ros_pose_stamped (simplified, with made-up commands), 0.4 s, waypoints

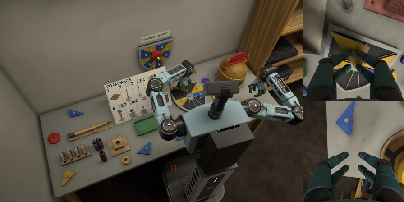R 273 -463 134, 0 0 -100, 96 27 0, 22, tips 19 -19 131, 19 19 131, -19 18 131, -19 -19 131. L 489 -36 78, 0 0 -100, 43 -90 0, 11, tips 19 13 131, 19 -14 131, -19 -13 131, -19 13 131. Base. Camera -486 485 1515, 54 -15 -83, -28 -96 0
right_pose: {position: {x: 0.2733, y: -0.4626, z: 0.1341}, orientation: {x: -0.605, y: -0.796, z: 0.000, w: 0.001}}
right_gripper: {position: 0.0222}
right_thumb: {thumb_x: 0.0186, thumb_y: -0.0190, thumb_z: 0.1308}
right_index: {index_x: 0.0186, index_y: 0.0194, index_z: 0.1309}
right_middle: {middle_x: -0.0186, middle_y: 0.0185, middle_z: 0.1309}
right_ring: {ring_x: -0.0186, ring_y: -0.0191, ring_z: 0.1311}
left_pose: {position: {x: 0.4895, y: -0.0361, z: 0.0782}, orientation: {x: -0.976, y: -0.219, z: 0.002, w: 0.001}}
left_gripper: {position: 0.0113}
left_thumb: {thumb_x: 0.0185, thumb_y: 0.0135, thumb_z: 0.1307}
left_index: {index_x: 0.0186, index_y: -0.0140, index_z: 0.1309}
left_middle: {middle_x: -0.0186, middle_y: -0.0132, middle_z: 0.1306}
left_ring: {ring_x: -0.0186, ring_y: 0.0130, ring_z: 0.1306}
base: {forward: 0.0000, left: 0.0000, turn_left: 0.000}

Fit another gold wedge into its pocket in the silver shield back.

right_pose: {position: {x: 0.2734, y: -0.4626, z: 0.1340}, orientation: {x: -0.605, y: -0.796, z: 0.001, w: 0.001}}
right_gripper: {position: 0.0224}
right_index: {index_x: 0.0186, index_y: 0.0196, index_z: 0.1309}
right_middle: {middle_x: -0.0186, middle_y: 0.0186, middle_z: 0.1310}
right_ring: {ring_x: -0.0186, ring_y: -0.0185, ring_z: 0.1314}
left_pose: {position: {x: 0.4898, y: -0.0360, z: 0.0442}, orientation: {x: -0.975, y: -0.223, z: 0.003, w: 0.001}}
left_gripper: {position: 0.0074}
left_thumb: {thumb_x: 0.0185, thumb_y: 0.0127, thumb_z: 0.1309}
left_index: {index_x: 0.0186, index_y: -0.0115, index_z: 0.1301}
left_middle: {middle_x: -0.0186, middle_y: -0.0137, middle_z: 0.1307}
left_ring: {ring_x: -0.0186, ring_y: 0.0136, ring_z: 0.1306}
base: {forward: 0.0000, left: 0.0001, turn_left: 0.000}
